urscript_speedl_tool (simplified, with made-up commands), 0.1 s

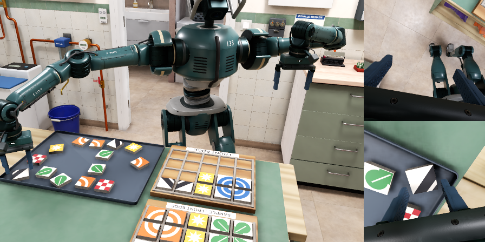R -519 608 814, -1 100 1, -90 0 -43, 58. L 428 396 1078, 0 100 0, -100 0 -5, 110. Base. Camera 640, 1 46 89, 100 -3 0

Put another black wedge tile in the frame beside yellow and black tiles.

right: speedl(in_tool([-0.001, -0.003, 0.027, 0.00, 0.00, 0.00]), a=5)
right: rq_move(121)
left: speedl(in_tool([0.000, 0.000, 0.000, 0.00, 0.00, 0.00]), a=5)
left: rq_move(0)
set_base([0.000, 0.000, 0.00])
